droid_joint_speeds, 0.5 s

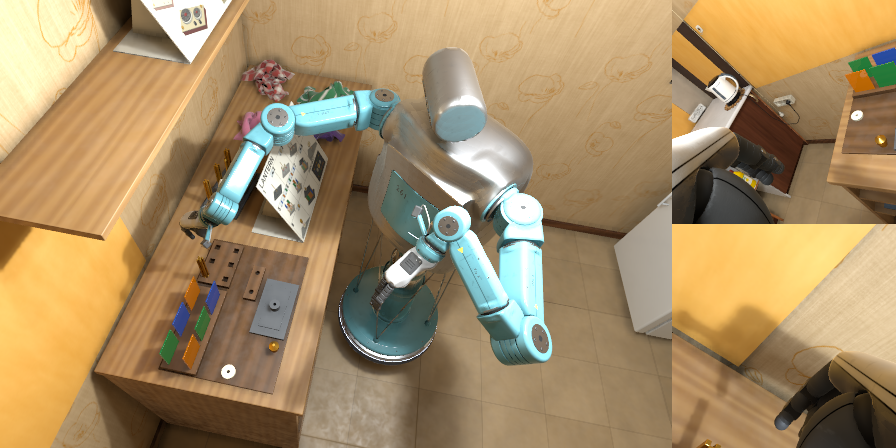R joints 95 29 -111 59 64 -78 102, 632 -351 199, 0 0 -100, 43 -90 0, 18, tips 15 24 124, 15 70 126, 6 43 74. L joints 84 44 -51 140 69 -115 80, 376 171 387, 0 0 -100, -100 0 0, 96, tips 15 12 123, 21 -106 124, 4 -106 125. Torso joints 377. Base. Camera 807 391 1271, -41 -41 -82, -77 63 7

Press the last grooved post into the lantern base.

[-0.22, -0.15, -0.09, -0.29, -0.03, 0.49, -0.31, 0.81, 0.000, 0.000, 0.000, 0.000, 0.000, 0.000, 0.000, 0.000, 0.000, -0.01, 0.00, 0.00, 0.00, -0.01, 0.00, 0.00, 0.00, 0.000, 0.000, 0.000, 0.000, 0.000, 0.000, 0.000, 0.000, 0.000, 0.002, 0.000, 0.000, 0.000]
